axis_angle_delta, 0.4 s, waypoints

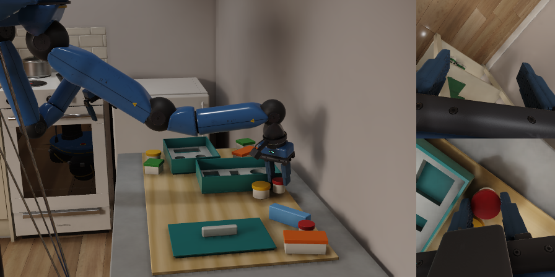R 616 -587 63, 23 6 -97, 26 -97 0, 41. L 497 298 126, 35 7 -93, 93 4 35, 94. Base. Camera -467 -1613 627, 59 75 -28, 78 -62 -1

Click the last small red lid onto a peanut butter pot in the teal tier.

right position: 0.0 1.5 6.3; rotation: -0.03 -0.05 -1.00 1.7; gripper: 3.1
left position: -0.1 0.1 0.0; rotation: -0.76 -0.65 -0.04 0.1
base: 0.0 0.0 0.0
